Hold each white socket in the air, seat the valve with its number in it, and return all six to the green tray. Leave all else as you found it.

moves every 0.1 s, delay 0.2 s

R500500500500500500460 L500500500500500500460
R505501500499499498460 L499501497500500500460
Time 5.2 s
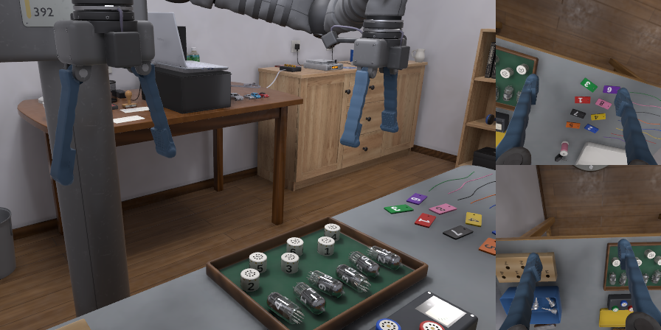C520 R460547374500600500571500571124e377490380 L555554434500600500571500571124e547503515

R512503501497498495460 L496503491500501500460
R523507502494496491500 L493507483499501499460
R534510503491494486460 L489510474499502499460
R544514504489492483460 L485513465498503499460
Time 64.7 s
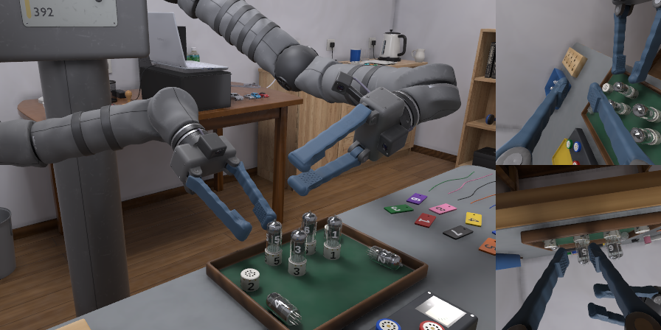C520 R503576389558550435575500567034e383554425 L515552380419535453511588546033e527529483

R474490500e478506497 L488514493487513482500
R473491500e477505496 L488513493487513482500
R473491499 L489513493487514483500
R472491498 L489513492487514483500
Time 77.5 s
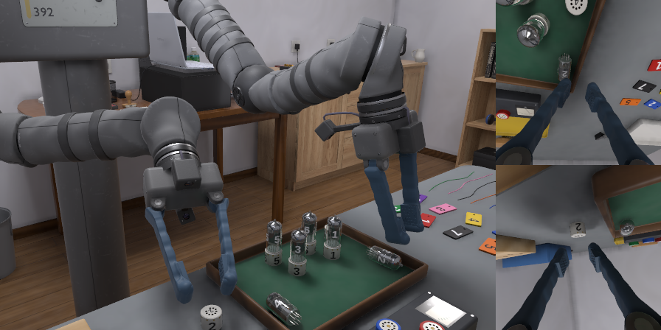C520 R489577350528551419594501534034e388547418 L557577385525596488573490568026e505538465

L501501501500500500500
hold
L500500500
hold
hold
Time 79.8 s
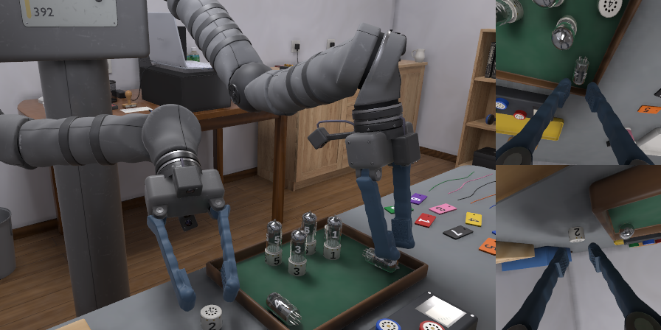C520 R489578350529550418594500534034e388547418 L551579378518597482573498568026e503537462

hold
R501501500500502500500 L502500499495500495500
R502501500500503500500 L504500498491500491500
R502505500 L503505499491500491500
R501510500 L502509499
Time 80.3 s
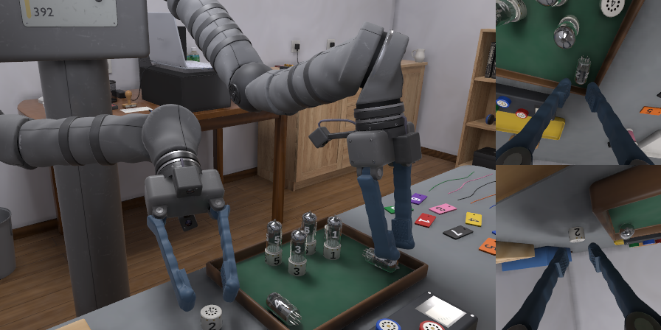C520 R489578350529550418594500533034e389547419 L551579378518596481573500568026e503537463

R500514500500501500500 L500513499497500498500
R500516500 L500514500
R500513500 L500512500
R500510500 L500510500
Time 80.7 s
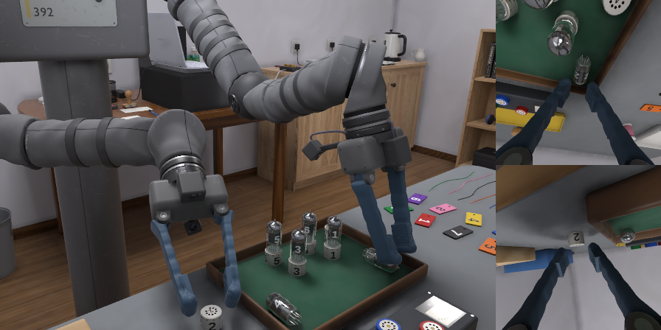C520 R490581350527550418595500531034e391547420 L552581377525593473573499568026e503542469

hold
hold
R500501500
R500501500 L500501500
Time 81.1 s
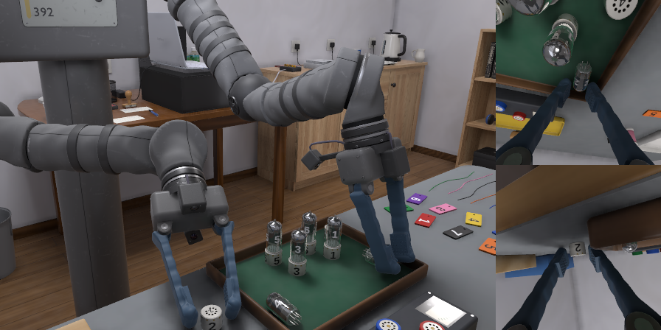C520 R490584350526550418595500531034e391547421 L552584377525593473573500568026e503543470

R500501500500500500466 L500501500500500500474
hold
R500500500
hold
hold
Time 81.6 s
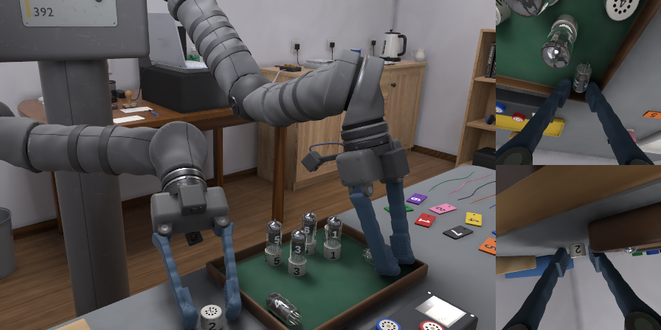C520 R490585350526550418595500531034e391547421 L552585377525593473573500568021e503543470

hold
hold
hold
R500493500e499498496 L500493500
R500487500e497498495 L500486500
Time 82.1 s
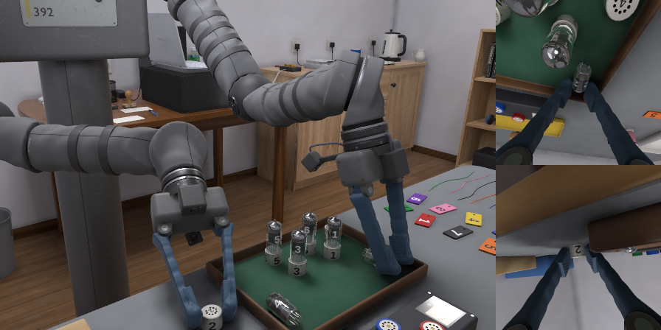C520 R490585350526550418595500531023e391547421 L552585377525593473573500568020e503543470

R501480500502498498500 L500479500498503502500
R502479501504495496500 L498475499496506504500e507497502
R504479503508491493500 L496471498493510507500
R506480506511487491500 L494467497490513509500
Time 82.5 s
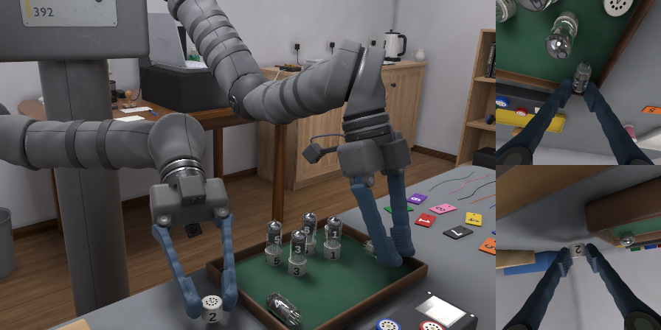C520 R490581350528551418595499532023e390546419 L552580377524593471574501567020e503543469

R510479509513484489500 L492461496489516511500
R513477512513483488500 L488457495488517512500
R516475515513482487500e477493479 L485452494487518512500
R518473518514482487500e480491479 L483450494487518512500
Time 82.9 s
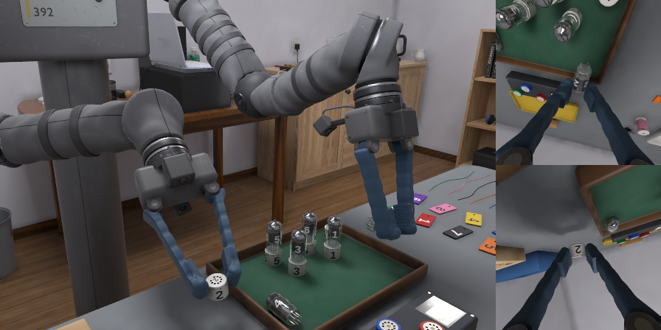C520 R492574352543556429589486543023e384547415 L550570376511591460582515555020e506542471

R520470521514482488500e484488479 L482447493487518512500
R522468523514482488500e489487480 L480446493488518513500
R523467525514483488500e492485481 L479445493488518513500
R524467525514483488500 L478446493488518513500
